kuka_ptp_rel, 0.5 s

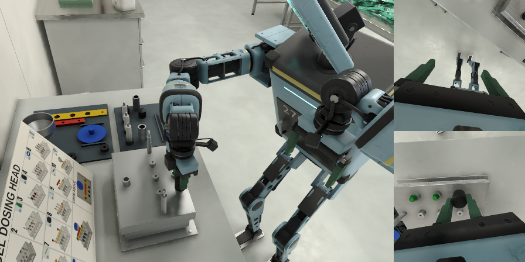R joints 111 17 -80 80 84 -97 -110, 559 -64 934, 0 1 -100, 14 99 1, 32. L joints 142 45 -81 122 121 -102 82, 361 176 1122, -1 0 -100, 0 -100 0, 110. Torso joints 404. Base. Camera 882 387 1612, -48 -59 -65, -82 57 8

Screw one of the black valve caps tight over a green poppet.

R: PTP_REL {A1 -0.60, A2 0.19, A3 -0.22, A4 0.01, A5 -0.49, A6 0.51, A7 -0.22}
R: GRIP(23.2)
